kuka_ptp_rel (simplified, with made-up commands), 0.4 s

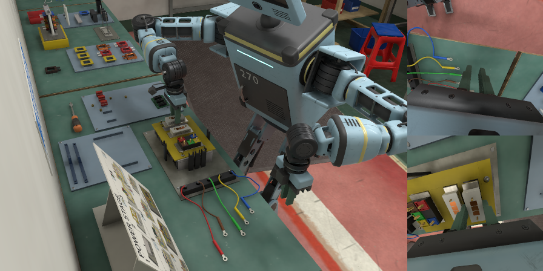R joints 111 49 -99 130 82 -82 96, 367 -187 93, 0 1 -100, -25 -97 0, 33. L joints 126 78 -105 120 -90 86 23, 403 390 143, 1 0 -100, 32 95 0, 17. Torso joints 433. Base. Camera 1075 756 911, -54 -59 -61, -76 65 3

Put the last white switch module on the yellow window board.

R: PTP_REL {A1 -2.17, A2 -0.24, A3 -1.06, A4 -0.90, A5 -2.51, A6 1.31, A7 -0.22}
R: GRIP(0.0)
